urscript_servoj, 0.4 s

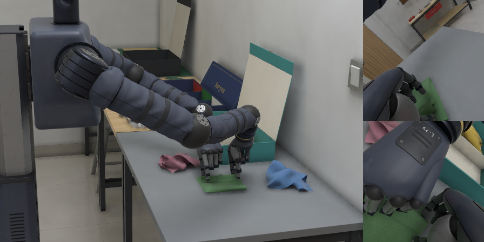R joints 58 3 -66 52 69 -69 -46, 581 30 827, -2 -24 -97, 8 97 -24, 26, tips 15 19 124, 15 76 126, 7 44 70, -10 41 63, -21 39 57. L joints 55 35 -82 83 113 -46 -72, 479 36 828, -2 -24 -97, 8 97 -24, 25, tips 15 -19 125, 15 -75 126, 7 -43 71, -10 -40 63, -22 -39 56. Torso joints 742. Base. Camera -38 -1567 1556, 25 92 -31, 97 -25 2
servoj([1.0194, 0.0550, -1.1528, 0.9039, 1.1976, -1.2059, -0.7958]) # right
rq_move(186) # right
set_thumb([0.015, 0.019, 0.124]) # right
set_index([0.015, 0.076, 0.126]) # right
set_middle([0.007, 0.044, 0.070]) # right
set_ring([-0.010, 0.041, 0.063]) # right
set_little([-0.021, 0.039, 0.057]) # right
servoj([0.9550, 0.6113, -1.4259, 1.4551, 1.9635, -0.7967, -1.2559]) # left
rq_move(188) # left
set_thumb([0.015, -0.019, 0.125]) # left
set_index([0.015, -0.075, 0.126]) # left
set_middle([0.007, -0.043, 0.071]) # left
set_ring([-0.010, -0.040, 0.063]) # left
set_little([-0.022, -0.039, 0.056]) # left
set_torso([0.742])
set_base([0.000, 0.000, 0.0000])

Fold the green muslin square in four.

servoj([1.0228, 0.0568, -1.1513, 0.9101, 1.1980, -1.2114, -0.7911]) # right
rq_move(170) # right
set_thumb([0.015, 0.014, 0.124]) # right
set_index([0.015, 0.079, 0.126]) # right
set_middle([0.006, 0.044, 0.074]) # right
set_ring([-0.010, 0.040, 0.066]) # right
set_little([-0.021, 0.039, 0.060]) # right
servoj([0.9590, 0.6143, -1.4251, 1.4621, 1.9617, -0.7982, -1.2486]) # left
rq_move(172) # left
set_thumb([0.015, -0.015, 0.125]) # left
set_index([0.014, -0.079, 0.126]) # left
set_middle([0.007, -0.044, 0.075]) # left
set_ring([-0.010, -0.040, 0.065]) # left
set_little([-0.021, -0.039, 0.058]) # left
set_base([0.000, 0.000, -0.0001])
